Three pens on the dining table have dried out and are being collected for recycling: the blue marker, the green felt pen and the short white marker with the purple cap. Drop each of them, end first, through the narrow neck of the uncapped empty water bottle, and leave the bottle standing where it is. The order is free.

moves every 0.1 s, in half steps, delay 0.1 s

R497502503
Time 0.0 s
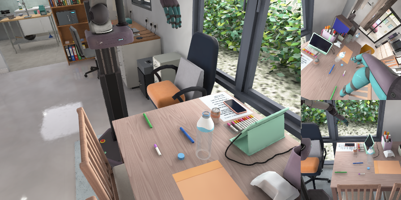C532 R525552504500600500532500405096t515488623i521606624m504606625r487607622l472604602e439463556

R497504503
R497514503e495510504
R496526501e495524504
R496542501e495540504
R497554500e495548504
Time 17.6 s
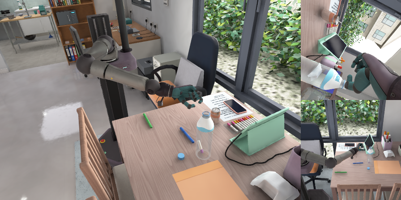C532 R546636444555533423582496557013t517527606i517567608m506544574r490540566l479539560e415589488

R486574517540504529500
R487572513541506528500
R491570510541508528500
R492568509541508528500
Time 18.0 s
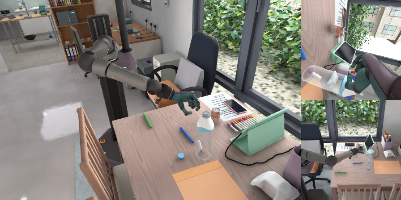C532 R544649447546558432584497554013t517527606i517567608m506544574r490540566l479539560e418588488

R492568506543510527500
R494568505542512525500
R495568504542512525500
R497568503543512524500
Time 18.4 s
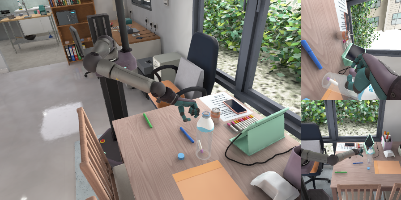C532 R542661448532578446587498549013t517527606i517567608m506544574r490540566l479539560e425590488

R497570500543512524500
R497574500545512523500
R499574498541512521500
R500574497539512519500
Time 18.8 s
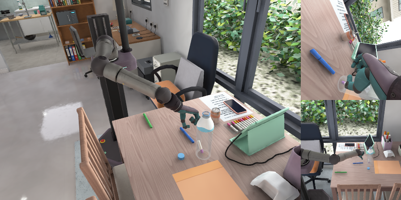C532 R542673449517592465591499542013t517527606i517567608m506544574r490540566l479539560e434597489

R499570498531510516500
R500560500
R498548501
R498534501
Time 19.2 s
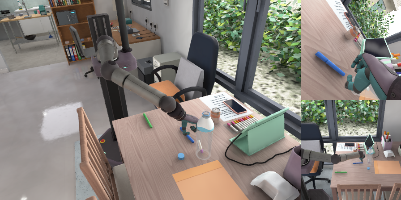C532 R542684449509597477592500538013t517527606i517567608m506544574r490540566l479539560e442605491

R497522500
hold
R497506500
hold
